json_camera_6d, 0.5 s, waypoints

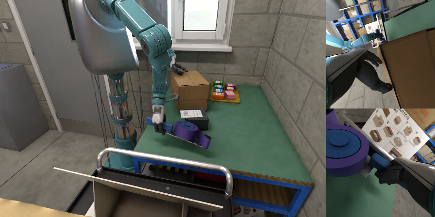R -11 121 876, 9 87 48, -25 48 -84, 0, tips 34 69 103, 19 34 93, 6 36 68. L 138 -246 1206, 79 60 -17, 46 -38 80, 70, tips 14 -4 124, 21 -89 126, 4 -90 125. Base. Camera 1409, -3 -87 -49
{"right": {"position": [-0.011, 0.121, 0.876], "rotation": [0.964, 0.045, -0.261, -0.250, 0.483, -0.839], "gripper": 0.000, "thumb": [0.034, 0.069, 0.103], "index": [0.019, 0.034, 0.093], "middle": [0.006, 0.036, 0.068]}, "left": {"position": [0.138, -0.246, 1.206], "rotation": [-0.413, 0.706, 0.576, 0.460, -0.384, 0.801], "gripper": 0.070, "thumb": [0.014, -0.004, 0.124], "index": [0.021, -0.089, 0.126], "middle": [0.004, -0.090, 0.125]}, "base": [0.000, 0.000, 0.000]}

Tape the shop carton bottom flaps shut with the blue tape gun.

{"right": {"position": [-0.010, 0.111, 0.870], "rotation": [0.963, 0.032, -0.269, -0.250, 0.484, -0.839], "gripper": 0.000, "thumb": [0.029, 0.084, 0.090], "index": [0.018, 0.030, 0.088], "middle": [0.006, 0.037, 0.058]}, "left": {"position": [0.138, -0.240, 1.210], "rotation": [-0.422, 0.698, 0.578, 0.458, -0.387, 0.801], "gripper": 0.076, "thumb": [0.023, -0.001, 0.124], "index": [0.025, -0.094, 0.125], "middle": [0.004, -0.090, 0.125]}, "base": [0.000, 0.000, 0.000]}
